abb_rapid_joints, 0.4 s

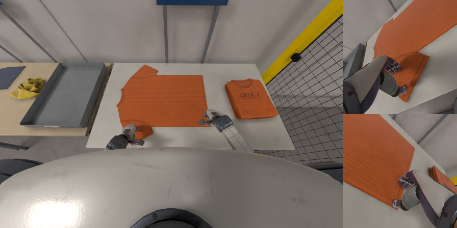R joints -10 28 -19 106 5 -52 31, 437 -243 853, 1 1 -100, 100 0 1, 50, tips 15 14 125, 21 79 125, 4 79 125, -12 80 122, -27 82 109. L joints -29 28 -16 118 -6 -48 36, 328 232 854, 1 0 -100, -100 0 -1, 49, tips 15 -15 124, 21 -79 126, 4 -79 125, -12 -80 122, -27 -82 109. Torso joints 888. Base. Head 0 63. Camera 113 0 1579, 45 0 -89, 0 -100 0
T_ROB_R: MoveAbsJ [-9.9,28.4,-19.2,105.7,4.7,-52.1,31.0], vmax, fine, tool0;
T_ROB_R: g_MoveTo 50.1;
T_ROB_R: Set_thumb [14.8,14.2,124.6];
T_ROB_R: Set_index [21.0,79.3,125.4];
T_ROB_R: Set_middle [4.1,79.3,125.1];
T_ROB_R: Set_ring [-12.4,80.0,121.7];
T_ROB_R: Set_little [-27.3,81.6,109.0];
T_ROB_L: MoveAbsJ [-29.4,28.2,-16.0,118.1,-5.9,-48.3,35.7], vmax, fine, tool0;
T_ROB_L: g_MoveTo 49.1;
T_ROB_L: Set_thumb [14.7,-14.9,124.1];
T_ROB_L: Set_index [21.0,-78.9,125.6];
T_ROB_L: Set_middle [4.1,-79.1,125.1];
T_ROB_L: Set_ring [-12.4,-80.1,121.6];
T_ROB_L: Set_little [-27.2,-82.1,109.0];
Set_torso [888.3];
Set_base [0.0,0.0,0.0];
Set_head [0.1,63.1];

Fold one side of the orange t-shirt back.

T_ROB_R: MoveAbsJ [-10.6,27.7,-19.1,104.1,3.1,-49.3,31.3], vmax, fine, tool0;
T_ROB_R: g_MoveTo 49.9;
T_ROB_R: Set_thumb [14.6,14.1,124.0];
T_ROB_R: Set_index [20.9,79.5,124.7];
T_ROB_R: Set_middle [4.1,79.1,125.4];
T_ROB_R: Set_ring [-12.4,79.8,121.7];
T_ROB_R: Set_little [-27.3,81.5,109.0];
T_ROB_L: MoveAbsJ [-29.6,27.4,-16.1,116.1,-7.2,-45.8,36.0], vmax, fine, tool0;
T_ROB_L: Set_thumb [14.7,-14.6,124.1];
T_ROB_L: Set_index [21.0,-79.0,125.7];
T_ROB_L: Set_middle [4.1,-79.0,125.4];
T_ROB_L: Set_ring [-12.5,-79.9,121.6];
Set_head [0.0,62.9];
